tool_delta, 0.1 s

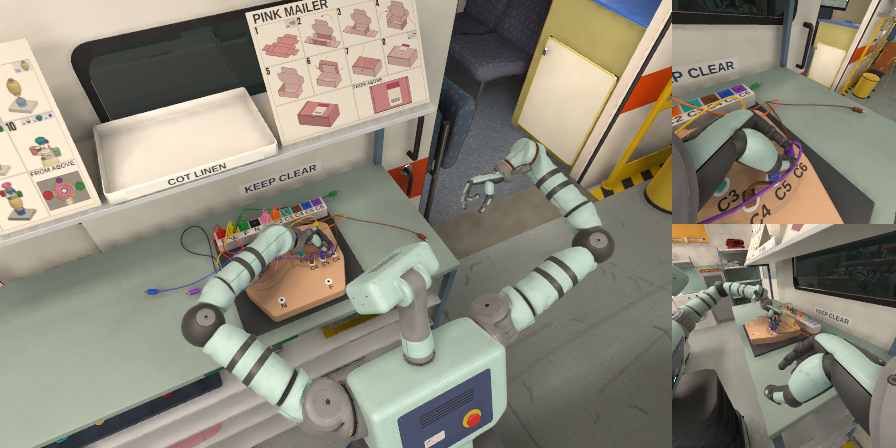R 360 897 811, -28 64 -71, -93 0 36, 16, tips 13 19 104, 13 59 105, 5 37 62. L -33 1012 767, 72 67 -16, -1 -22 -98, 2, tips 9 -29 105, 13 -49 106, 5 -38 53. Base. Camera 1096, -1 76 65, 100 2 0

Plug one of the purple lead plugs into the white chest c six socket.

R500500500500500500501t500500500i500501500m500500500 L507509509500500500498t505485496i502514495 B500500500
